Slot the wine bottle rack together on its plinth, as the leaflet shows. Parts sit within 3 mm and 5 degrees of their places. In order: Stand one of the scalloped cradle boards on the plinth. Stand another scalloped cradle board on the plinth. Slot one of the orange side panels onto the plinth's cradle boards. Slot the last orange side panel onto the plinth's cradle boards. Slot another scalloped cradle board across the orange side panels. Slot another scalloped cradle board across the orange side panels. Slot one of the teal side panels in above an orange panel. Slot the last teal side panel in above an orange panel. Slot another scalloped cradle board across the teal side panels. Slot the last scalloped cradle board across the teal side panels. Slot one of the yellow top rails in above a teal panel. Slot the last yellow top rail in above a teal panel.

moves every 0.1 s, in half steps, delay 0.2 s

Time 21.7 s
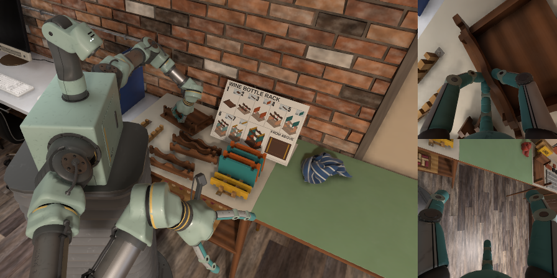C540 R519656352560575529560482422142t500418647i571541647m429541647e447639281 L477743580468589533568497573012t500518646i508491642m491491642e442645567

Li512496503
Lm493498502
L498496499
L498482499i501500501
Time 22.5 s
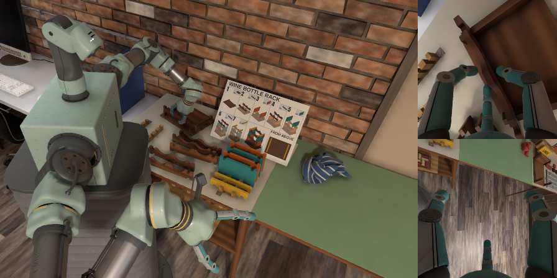C540 R519656352560575529560482422142t500418647i571541647m429541647e447639281 L477741580468589533568497573040t500527646i524486646m476486646e441645568

L520400463497494498500m504502500
L539436435495492497500t500496499i495503498m506503498
L556474410493488495500t500499500i499500500m501500500
L569508392492486494500t500496499i495503498m505503498
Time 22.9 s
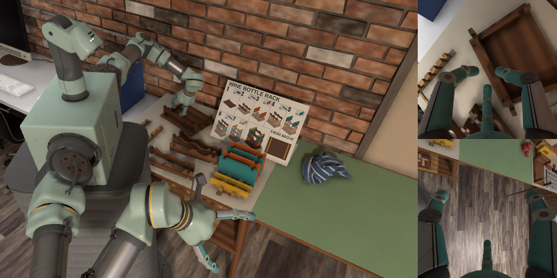C540 R519656352560575529560482422142t500418647i571541647m429541647e447639281 L478726579468589532567497574035t500524646i522487647m477487646e436640569

L573528383490484493500t500490496i487507495m512507495
L574536381491484492500t500500501i500500501m500500501
L572540380490484490500
L570540383490484490500e592530461
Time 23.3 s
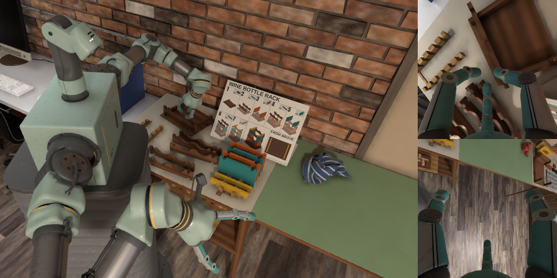C540 R519656352560575529560482422142t500418647i571541647m429541647e448639281 L490726562469592526561499579018t500517644i514492644m486492644e449642566

L567540388490486490500i504498501
L558534404493488493500t500501500
L546526425495490494500
L529516450
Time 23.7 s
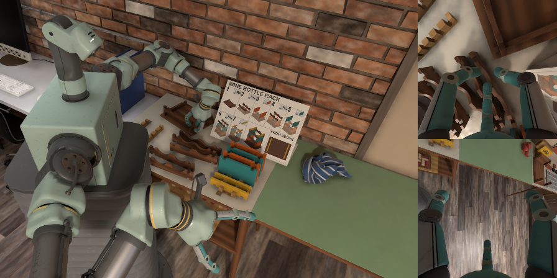C540 R519656352560575529560482422142t500418647i571541647m429541647e447639281 L500731546471594519555500583029t500522647i519489647m480489647e459646562

hold
hold
hold
hold
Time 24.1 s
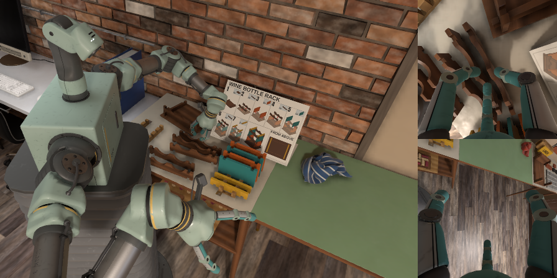C540 R519656352560575529560482422142t500418647i571541647m429541647e447639281 L506735536473595516552500586030t500523647i520488646m480488647e466649558

hold
hold
hold
hold
hold
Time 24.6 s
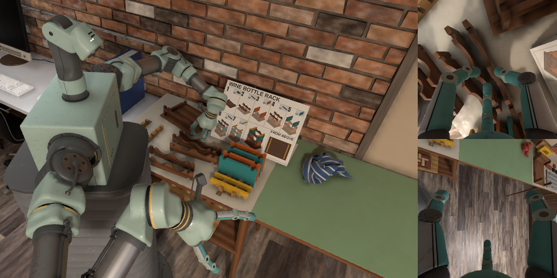C540 R519656352560575529560482422142t500418647i571541647m429541647e447639281 L506735536473595516552500586030t500523647i520488646m480488647e466649558

L496498502
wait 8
L498500499
L498512499
L498526499499500497500
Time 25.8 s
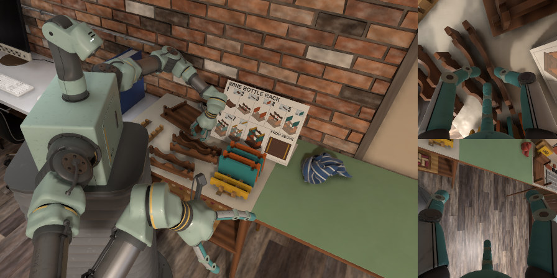C540 R519656352560575529560482422142t500418647i571541647m429541647e447639281 L506735536473595516552500586030t500523647i520488646m480488647e466649558

L498540499
L498546499
L498544499
L498536499
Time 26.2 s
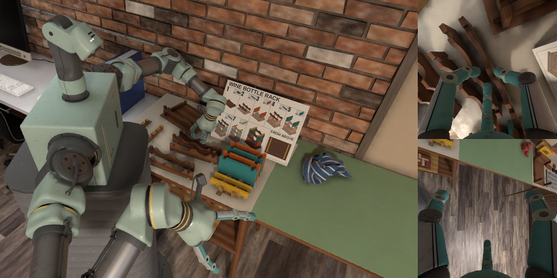C540 R519656352560575529560482422142t500418647i571541647m429541647e447639281 L506739536474595516552500586030t500523647i520488646m480488647e466651557

hold
hold
hold
L497500501
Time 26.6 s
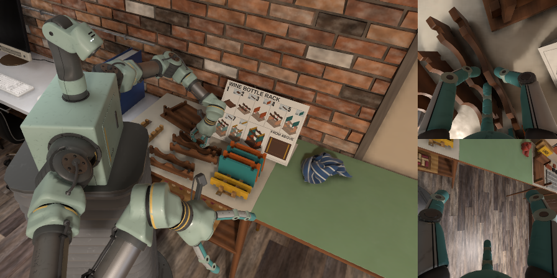C540 R519656352560575529560482422142t500418647i571541647m429541647e447639281 L506745536474595516552500586030t500523647i520488646m480488647e467654556

Lt500495500i497502500m504502500
Lt500488500i490506500m510506500
Lm510506500
Lt500496498i496503498m505503498
Lt500488492i487509490m514509490
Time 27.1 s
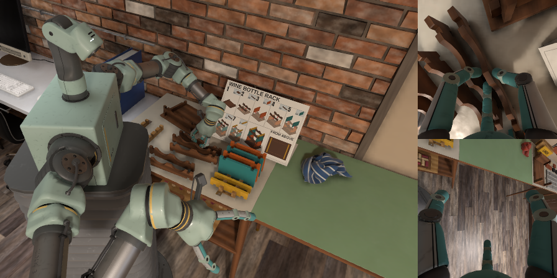C540 R519656352560575529560482422142t500418647i571541647m429541647e447639281 L506745536474595516552500586019t500517647i516491647m485491647e467655556

Lt500479486i477515482m523516481
Lt500474484i475516480m525517479
Lt500475484
Lt500474484i479516481m522517480
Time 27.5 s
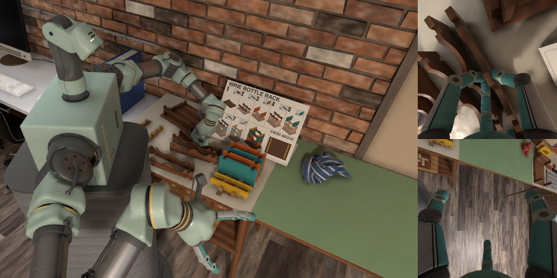C540 R519656352560575529560482422142t500418647i571541647m429541647e447639281 L506746536474595516552500586007t500515646i506493642m494493643e467655556

hold
hold
L498476499
L498452503
L491422520500502500500
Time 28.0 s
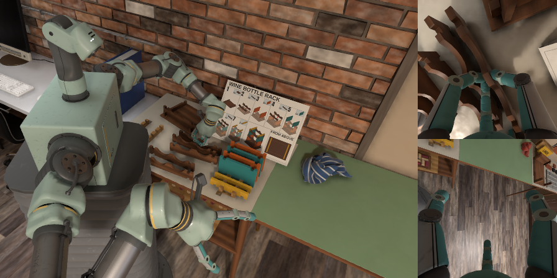C540 R519656352560575529560482422142t500418647i571541647m429541647e447639281 L506746536474595516552500586006t500514645i505492642m495492642e467655556

L481402543501506498500
L469398571501508498500
L460402591502510497500
L459412610502512497500
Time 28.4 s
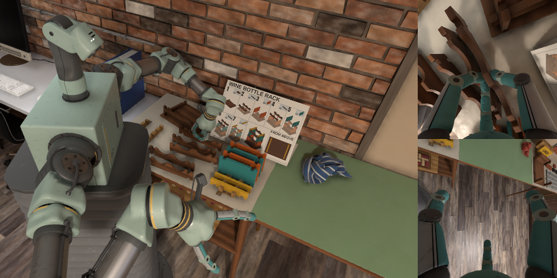C540 R519656352560575529560482422142t500418647i571541647m429541647e447639281 L505737538474595516553500585006t500514645i505492642m495492642e464650559

L462420619504512498500
L471428628503512499500
L479434633503512499500
L487438636501510498500
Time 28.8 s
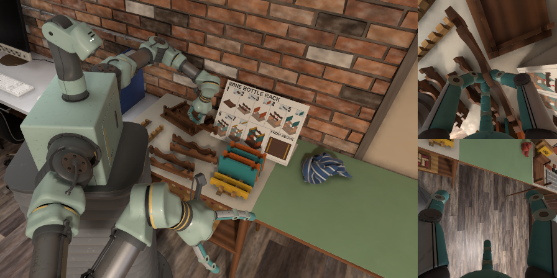C540 R519656352560575529560482422142t500418647i571541647m429541647e447639281 L500723554477596519557498582006t500514645i505492642m495492642e451641565

L493442638502510497500
L496446640502510497500
L499452640504510498500
L500474638504508498500
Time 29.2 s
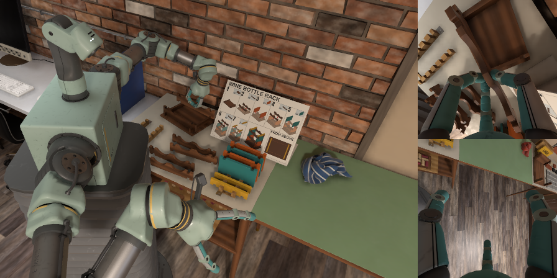C540 R519656352560575529560482422142t500418647i571541647m429541647e447639281 L498713574479596520562497578006t500514645i505492642m495492642e442638568

L502504629504508498500
L502550600
L500590568501506498500
L500618536e545538484
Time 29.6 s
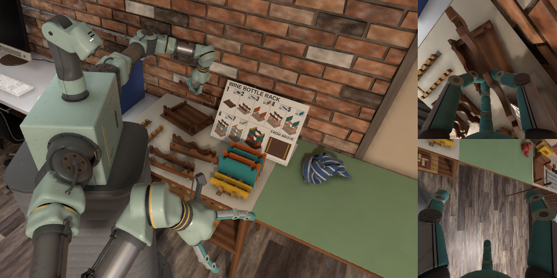C540 R519656352560575529560482422142t500418647i571541647m429541647e447639281 L498709596481596522565495576006t500514645i505492642m495492642e442637568

L499624516
L498606506
L497580501
L497548498
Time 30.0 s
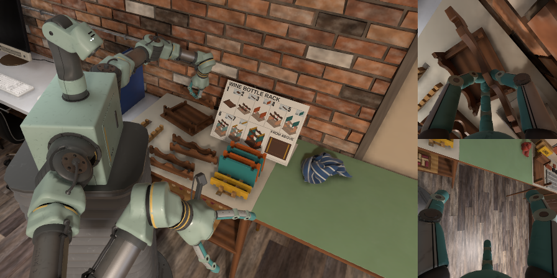C540 R519656352560575529560482422142t500418647i571541647m429541647e447639281 L498724605482596523567495574006t500514645i505492642m495492642e448642566

L498524496
hold
hold
hold
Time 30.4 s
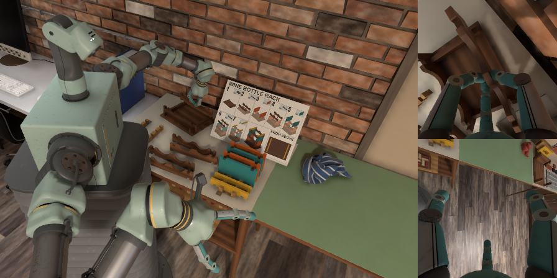C540 R519656352560575529560482422142t500418647i571541647m429541647e447639281 L498735605482596523567495574006t500514645i505492642m495492642e451647564

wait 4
L497494498
hold
hold
hold
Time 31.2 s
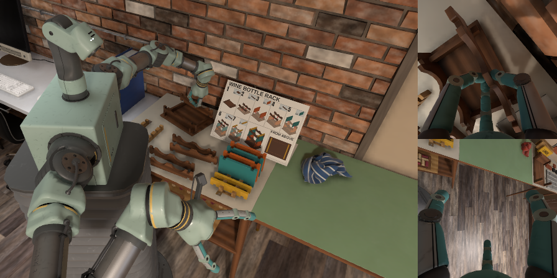C540 R519656352560575529560482422142t500418647i571541647m429541647e447639281 L498735605482596523567494574006t500514645i505492642m495492642e451647564

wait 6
L499500497502498501500
L502504497501498503500
L502508497
L501510498
L498510499
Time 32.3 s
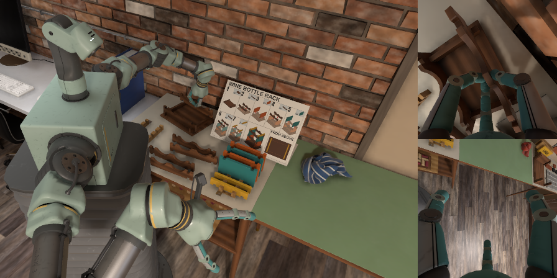C540 R519656352560575529560482422142t500418647i571541647m429541647e447639281 L498736605482595523567495574006t500514645i505492642m495492642e452647564

L498510499
L498510499
L498510499
L498510499
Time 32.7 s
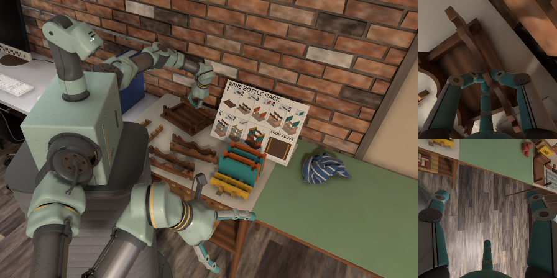C540 R519656352560575529560482422142t500418647i571541647m429541647e447639281 L499738605481595523567495574006t500514645i505492642m495492642e454649563

L497510498
L497510498
L497510498
L498510499
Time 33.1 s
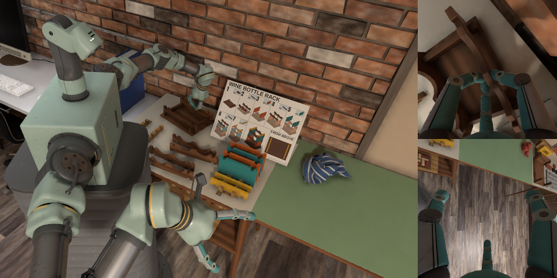C540 R519656352560575529560482422142t500418647i571541647m429541647e447639281 L499740605481595523567495574006t500514645i505492642m495492642e455650563

L498510499
hold
hold
hold
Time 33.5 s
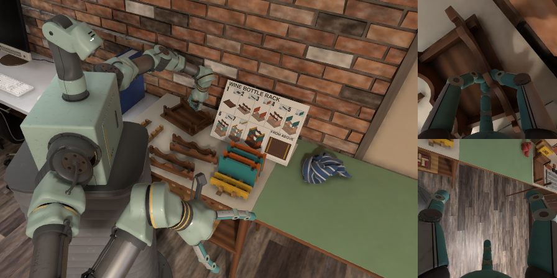C540 R519656352560575529560482422142t500418647i571541647m429541647e447639281 L499742605481595523567495574006t500514645i505492642m495492642e455651562

hold
hold
Lm521517481
hold
hold
L498498499
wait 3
Lt500483491i486511489m515512489
Lt500496498i496503498m504503498
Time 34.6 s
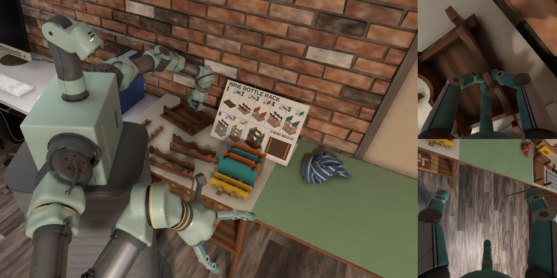C540 R519656352560575529560482422142t500418647i571541647m429541647e447639281 L499742605481595523567495574008t500515646i506492642m495492643e456651562

Lt500501500i501500500m499500500
Lt500502500i503499500m497499500
Lt500503500i504498500m496499500
Lt500505500i506498501m493497501
Lt500511500i513495503m485495502
Lt500509500i513496503m486495503
Lt500506501i510497503m490497503
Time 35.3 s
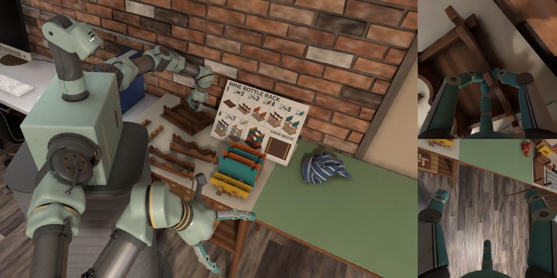C540 R519656352560575529560482422142t500418647i571541647m429541647e447639281 L499742605481595523567495574015t500519646i510490643m491490643e456651562

Li506499502m495499502
L498490499
L497474498
L497448498m499500500
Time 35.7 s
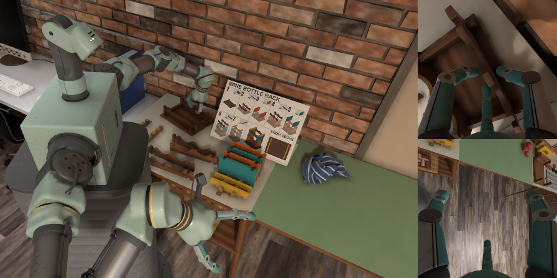C540 R519656352560575529560482422142t500418647i571541647m429541647e447639281 L499742605481595523567495574037t500528647i522487646m478486646e456651562

L498414496
L498392484500506500500t500495500i496502500m504503500
L503388456497522501500t500494498i493504498m507504498
L510402422494538501500t500498500i499500500m501500500
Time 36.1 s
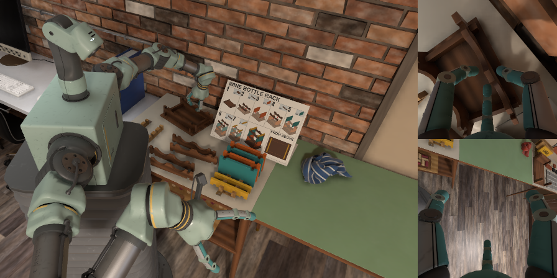C540 R519656352560575529560482422142t500418647i571541647m429541647e447639281 L499737605481595523567495574039t500528647i523487646m477486647e453648564

L515430389494556501500t500496498i495503498m505503498
L518458370493566500500t500488495i486508493m514508493
L520478357492572502500t500499500i499500500m500501500
L523488353490576500500t500495498i493504497m507504497
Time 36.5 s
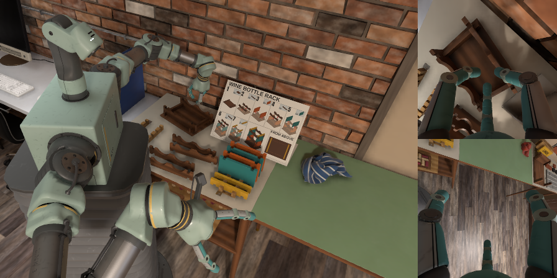C540 R519656352560575529560482422142t500418647i571541647m429541647e447639281 L501721593486596525580497559028t500522646i518489645m481489645e443639568

L522494350490576500500t500506503i508496504m492496504
L522496350490578500500t500504502i506497503
L524496352490578500500
L528496352489580502500e544498489
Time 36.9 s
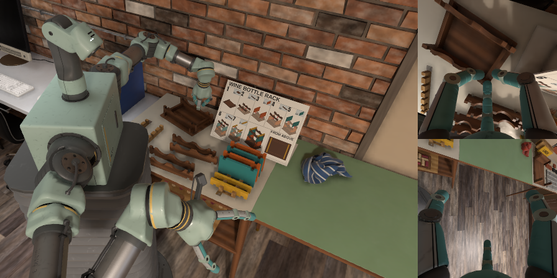C540 R519656352560575529560482422142t500418647i571541647m429541647e447639281 L505719574494597525596499528016t500518644i513492643m487493643e442639568

L534496358491582503500e553496486
L539496362491584503500
L543496370492586504500
L548496376491586506500
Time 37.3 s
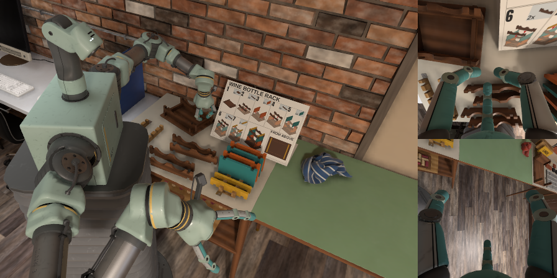C540 R519656352560575529560482422142t500418647i571541647m429541647e447639281 L509719551503598520599500486028t500522646i519489646m481489646e447639567

L553496383491586506500
L555496390493586507500
L560496398493586507500
L563496405495586507500
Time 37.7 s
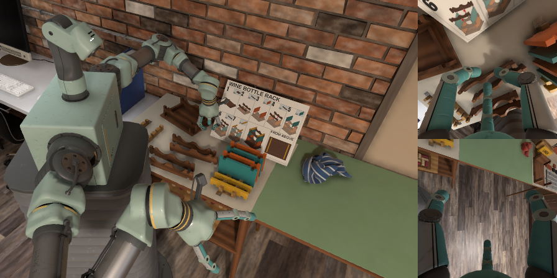C540 R519656352560575529560482422142t500418647i571541647m429541647e447639281 L517719532508599514583501444028t500522646i519489646m481489646e458639563

L566496410495586507500
L570496415497586508500
L573496421496586509500e588490434
L575496425498586511500e587484429
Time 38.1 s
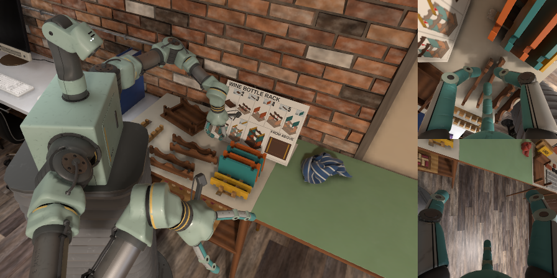C540 R519656352560575529560482422142t500418647i571541647m429541647e447639281 L527719516508599507549502413028t500522646i519489646m481489646e471639556

L577496429498586511500
L578494432499584509500
L576494435497582508500
L569496441498576506500
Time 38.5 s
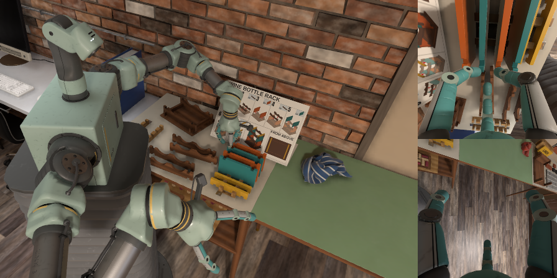C540 R519656352560575529560482422142t500418647i571541647m429541647e447639281 L539719504505600502506502400028t500522646i519489646m481489646e484637546

L556496453498562506500
L541496468499546504500
L524496482499528502500
hold
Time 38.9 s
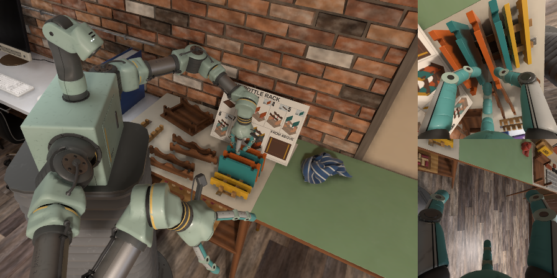C540 R519656351560575529560482422142t500418647i571541647m429541647e447639281 L550718495501600500465500406028t500522646i519489646m481489646e495636534

L501498498
hold
hold
hold
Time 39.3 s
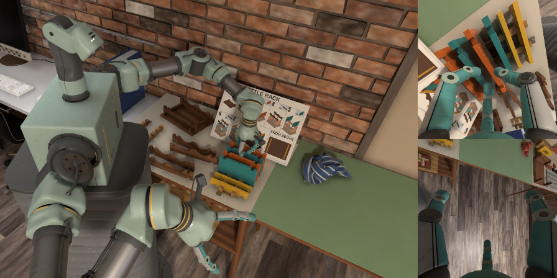C540 R519656351560575529560482422142t500418647i571541647m429541647e447639281 L553718492500600500454500411028t500522646i519489646m481489646e498636530

hold
hold
L498498503
hold
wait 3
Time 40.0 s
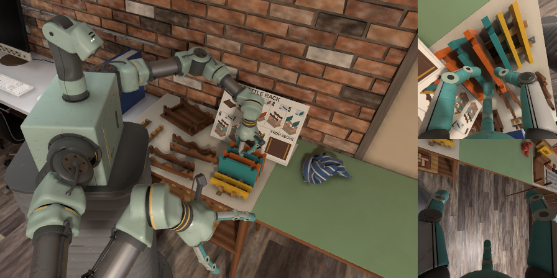C540 R519656351560575529560482422142t500418647i571541647m429541647e447639281 L553718492500600500454500411028t500522646i519489646m481489646e498636530

hold
L496498502
hold
L496502502
L497514501
L496528499
L496540499
L494546501
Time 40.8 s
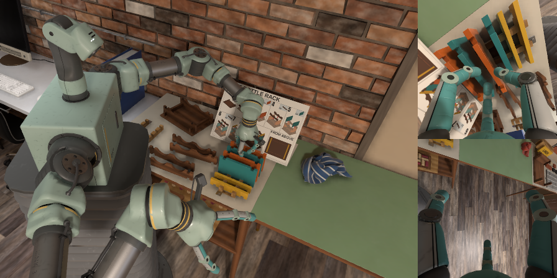C540 R519656351560575529560482422142t500418647i571541647m429541647e447639281 L553719492500600500454500411028t500522646i519489646m481489646e498637530

L497542501
L496534502
L499520502
L498510503
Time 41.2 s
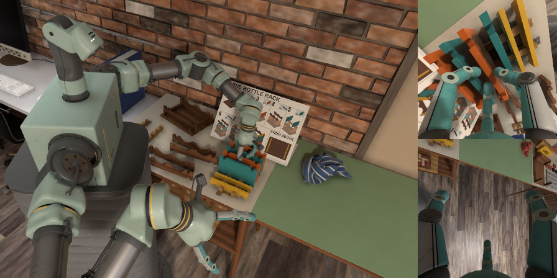C540 R519656351560575529560482422142t500418647i571541647m429541647e447639281 L553726492500600500454500411028t500522646i519489646m481489646e498640529

hold
hold
Li499500500
L497498501t500491500i492504500m507504500
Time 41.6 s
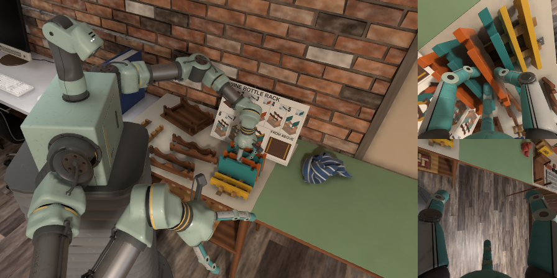C540 R519656351560575529560482422142t500418647i571541647m429541647e447639281 L553729492500600500454500411028t500522646i519489646m481489646e498642529

Lt500488500i490506500m510505500
Lt500495500i497502500m503502500
Lt500492496i489507494m511506494
Lt500483488i479514483m521514484
Lt500474483i471519475m529518476
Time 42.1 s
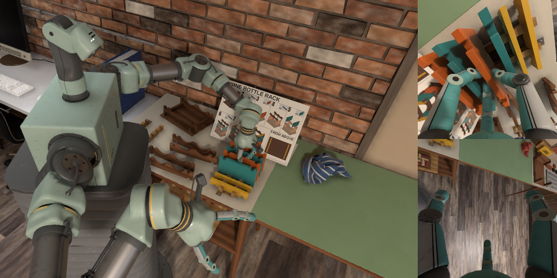C540 R519656351560575529560482422142t500418647i571541647m429541647e447639281 L553729492500600500454500411016t500516648i513491647m487491647e498642529

Lt500474483i478517481m521517482
Lt500473483i481517483m518517484
hold
Li482518483m517518484
hold
Li482519484m516519485
hold
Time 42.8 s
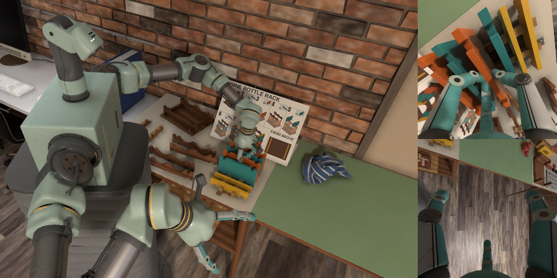C540 R519656352560575529560482422142t500418647i571541647m429541647e447639281 L553729492500600500454500411006t500515646i505493642m495493642e498642529

L496482502
L496462502i484519484m515519485
L497430501
L497398501
L492374504500498500500
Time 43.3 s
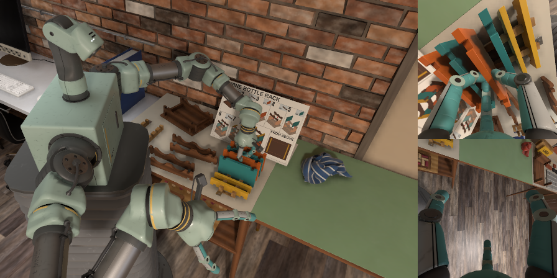C540 R519656352560575529560482422142t500418647i571541647m429541647e447639281 L553726492500600500454500411006t500516646i505494643m494494642e498641529

L482360509502492501500t500473482i485520484m514520485
L458364520502480501500
L431380533500466500500i486520485m513520486
L404406548500452500500
